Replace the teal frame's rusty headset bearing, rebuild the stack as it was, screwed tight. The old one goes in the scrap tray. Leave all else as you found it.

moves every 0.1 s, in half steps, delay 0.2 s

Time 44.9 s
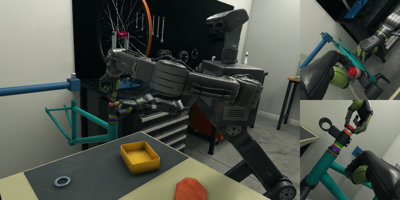C516 R461595494439570462441428463000t515542624i522551626m504550625r488551622l472553609e558602570 L462565471500600499558500419018t513469624i524435625m506437624r490459561l479459554e517518388

L504498503500416500500
L502500502500406500500e488480545
L502500502500394502500t506480493r500499498l500499498
L500498502502388502500
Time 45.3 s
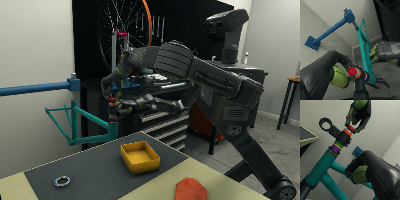C516 R461596494439570462441428463000t515542624i522551626m504550625r488551622l472553609e558602570 L463564471501600500592499461018t514469624i524435625m506438624r490459558l478459553e518510391

L500498502500388502500
L500500502500386500500
L498500502500386500500e486502611
L498498502500386502500e487522607
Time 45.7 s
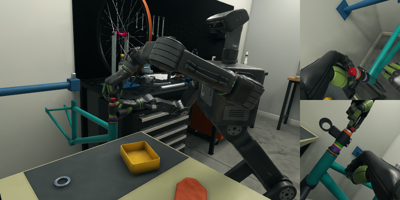C516 R461596494439570462441428463000t515542624i522551626m504550625r488551622l472553609e558602570 L463564471500600501587500550018t514470624i524436625m506438624r490458556l478458551e513507412

L498498502500388502500t507478493i498511497r500499499
L498500500500396500500
L498500500500412500500e509512590
L498500498500446500500e513494563
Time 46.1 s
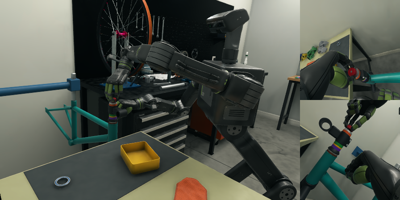C516 R461595495439570462441428463000t515542624i522551626m504550625r488551622l472553609e558602570 L463564472500600500524500597018t513470624i524436625m506438624r490457556l478458551e511512433

L498498498500478500500
hold
hold
Lt506483495i498510497m500506498
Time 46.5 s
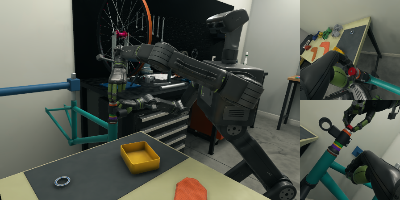C516 R461596495439570462441428463000t515542624i522551626m504550625r488551622l472553609e558602570 L463564472500600500500500600018t514469624i524435626m506438624r490457556l478458551e513512441

Lt502493498i499504499m500502499
Lt500501500i500499500m500499500
Lt500503500i500497500m500497500
Lt501504500i500495500m500495500
Lt502505500i500495500m500494500r500501502l500501501
Ri500498499 Lt502505500i500497500m501494500r500502506l501502505
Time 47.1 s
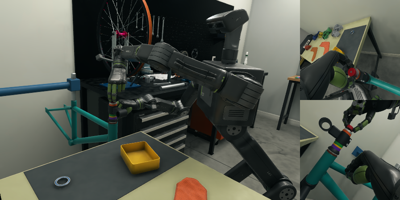C516 R461596495439570462441428463000t515542624i522551626m504550625r488551622l472553609e558602570 L462564472500600500499500600025t513473624i524432626m505434625r490457556l478458551e513512441

Lt501503501m501497501r500501505l500501504
L504496499500504500500r500501503l500501503
Rt500502499 L503498496500524500500t500499500r500502503l501502503e496498473
L503498496500552500500r500502504l501502503e488502446
